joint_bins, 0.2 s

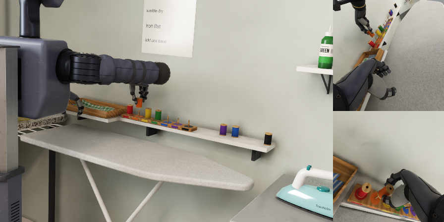R joints 86 31 -89 92 -142 83 -94, 669 -151 1068, 19 -7 -98, 92 -35 20, 25, tips 16 27 124, 24 66 125, 7 67 125, -10 42 56, -22 42 51. L joints 53 52 -61 109 77 -54 -12, 508 134 982, 5 -7 -100, -49 87 -9, 45, tips 15 -17 124, 21 -77 125, 4 -76 126, -13 -78 122, -28 -79 109. Torso joints 766. Base. Camera -1102 -988 1403, 92 35 -19, 37 -93 7

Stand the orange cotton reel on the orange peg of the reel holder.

128 127 126 128 124 129 129 26 128 128 128 128 128 128 128 128 128 128 128 128 128 128 128 128 128 128 128 128 128 128 119 128 128 128 128 128 128 128 128 128 128 128 128 128 128 128 128 128 128 128
